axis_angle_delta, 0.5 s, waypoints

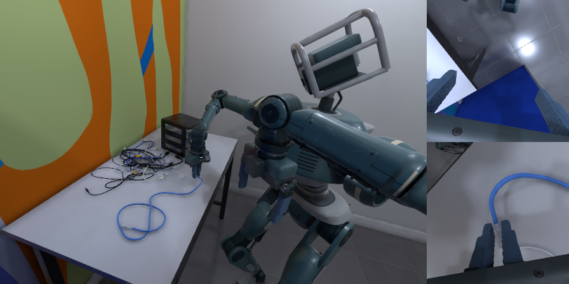R 295 -344 46, 0 1 -100, 96 28 0, 11. L 368 124 310, 0 0 -100, 0 100 0, 110. Camera 658 380 618, -47 -77 -43, -87 47 10

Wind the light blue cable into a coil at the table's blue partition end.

right position: 1.1 -2.5 0.1; rotation: 0.00 -0.01 1.00 59.5; gripper: 0.0
left position: 0.0 0.0 0.0
